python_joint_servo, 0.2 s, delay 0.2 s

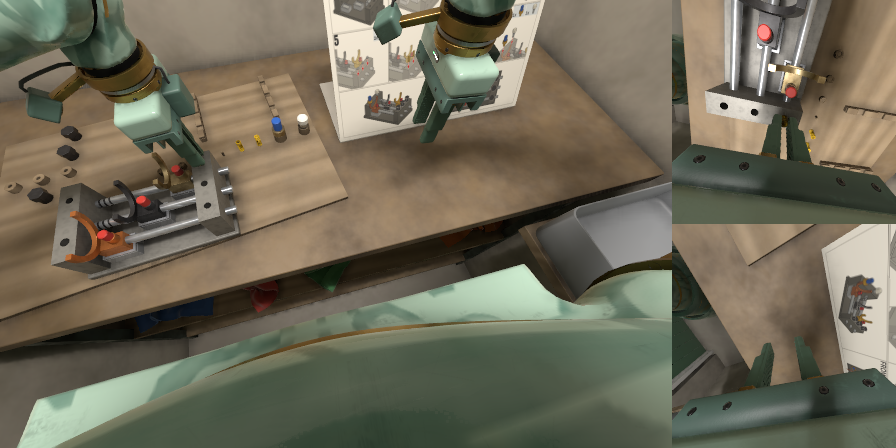R joints 120 56 -99 126 135 -107 20, 415 -223 967, 0 1 -100, 99 -11 0, 30. L joints 100 37 -81 111 131 -118 27, 472 137 942, 0 -3 -100, 100 7 -1, 9. Torso joints 242. Base. Camera 166 -15 1252, 39 -10 -91, -25 -97 0
right.servo_j([2.089, 0.976, -1.726, 2.203, 2.364, -1.874, 0.348])
right.gripper.move(0.030)
left.servo_j([1.738, 0.654, -1.417, 1.930, 2.286, -2.055, 0.469])
left.gripper.move(0.009)
torso.move(0.242)
base.move(0.000, 0.000, 0.000)

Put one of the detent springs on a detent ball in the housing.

right.servo_j([2.088, 0.976, -1.726, 2.202, 2.363, -1.873, 0.346])
left.servo_j([1.740, 0.637, -1.437, 1.927, 2.270, -2.062, 0.486])
left.gripper.move(0.000)
